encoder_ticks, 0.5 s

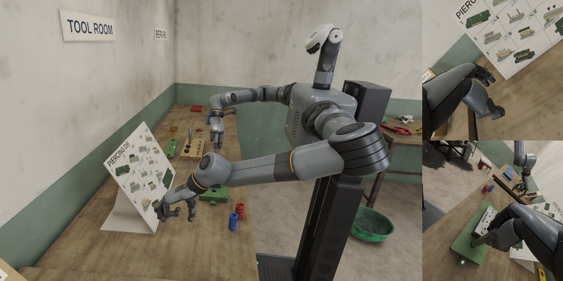R joints 32 76 -36 130 103 -62 -42, 429 -141 152, 1 3 -100, -5 100 3, 12, tips 17 32 123, 25 59 124, 6 61 124, -14 42 56. L joints 32 100 -61 125 39 -37 70, 520 360 110, 0 1 -100, -100 -4 0, 65, tips 17 -6 123, 27 -87 125, 6 -87 125, -13 -40 66. Torso joints 685. Base. Camera 385 976 633, 7 -92 -38, -99 -10 6
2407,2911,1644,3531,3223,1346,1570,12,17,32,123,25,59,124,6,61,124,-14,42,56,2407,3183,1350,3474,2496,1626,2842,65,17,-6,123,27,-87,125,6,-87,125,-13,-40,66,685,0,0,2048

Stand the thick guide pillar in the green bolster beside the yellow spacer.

2399,2905,1631,3531,3200,1357,1571,0,22,63,110,24,43,118,6,46,117,-13,42,56,2407,3184,1350,3475,2495,1627,2843,65,17,-6,123,27,-87,125,6,-88,124,-13,-40,66,686,0,0,2048
